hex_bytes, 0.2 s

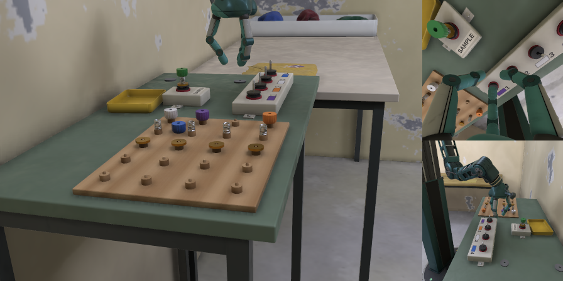R 48 184 1051, 0 100 1, 100 0 -3, 32, tips 0 -24 152, 21 12 153, -21 12 152. Base. Camera 292, -1 34 94, 100 4 0

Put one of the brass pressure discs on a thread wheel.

5F96D27FF7FF807798C71800800800800800800800800800800800800
